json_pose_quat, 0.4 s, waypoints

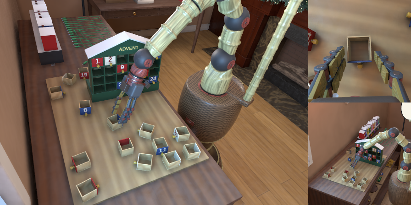R 643 -122 69, 41 -4 -91, -12 -99 -1, 59. Camera 1095 444 778, -58 -48 -65, -70 70 11
{"arm": {"position": [0.643, -0.122, 0.069], "rotation": [0.009, 0.976, -0.060, 0.211], "gripper": 0.059}}

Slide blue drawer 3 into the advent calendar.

{"arm": {"position": [0.644, -0.122, 0.049], "rotation": [0.009, 0.975, -0.060, 0.214], "gripper": 0.045}}
